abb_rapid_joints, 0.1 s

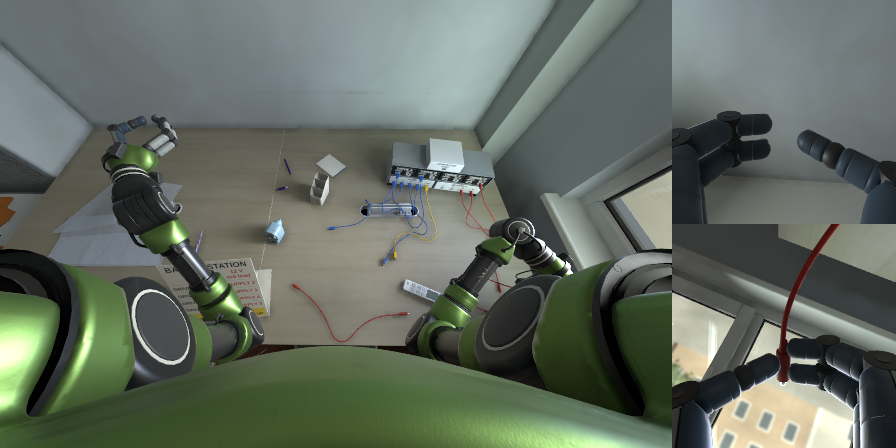R joints 41 -2 115 -85 -100 -68, 239 -635 1095, -22 -79 -57, 88 9 -46, 5, tips 0 -12 128, 12 11 131, -12 10 131. L joints 32 1 140 -5 -41 -87, 552 422 1374, 99 -9 13, 8 99 11, 20, tips 0 19 129, 12 -18 130, -12 -18 130. Torso joints 728. Base. Head 0 62. Camera 96 0 1715, 47 0 -88, 0 -100 0
T_ROB_R: MoveAbsJ [40.8,-2.0,114.6,-84.9,-99.8,-68.4], vmax, fine, tool0;
T_ROB_R: g_MoveTo 4.9;
T_ROB_R: Set_thumb [0.0,-11.7,128.4];
T_ROB_R: Set_index [11.5,10.7,131.0];
T_ROB_R: Set_middle [-11.5,9.8,130.5];
T_ROB_L: MoveAbsJ [31.9,0.6,140.1,-4.7,-40.7,-87.0], vmax, fine, tool0;
T_ROB_L: g_MoveTo 19.8;
T_ROB_L: Set_thumb [0.0,19.2,129.1];
T_ROB_L: Set_index [11.5,-17.7,130.4];
T_ROB_L: Set_middle [-11.5,-17.7,130.1];
Set_torso [728.1];
Set_base [0.0,0.0,0.0];
Set_head [0.0,61.9];

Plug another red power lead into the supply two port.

T_ROB_R: MoveAbsJ [37.7,-0.2,115.2,-103.7,-95.0,-79.9], vmax, fine, tool0;
T_ROB_R: g_MoveTo 0.0;
T_ROB_R: Set_thumb [0.0,-9.4,127.4];
T_ROB_R: Set_index [11.5,7.6,128.8];
T_ROB_R: Set_middle [-11.5,7.8,129.5];
T_ROB_L: MoveAbsJ [31.9,0.6,140.1,-4.6,-40.7,-87.1], vmax, fine, tool0;
T_ROB_L: Set_thumb [0.0,19.1,129.2];
T_ROB_L: Set_index [11.5,-17.8,130.3];
T_ROB_L: Set_middle [-11.5,-17.7,130.0];
Set_head [-0.1,61.9];
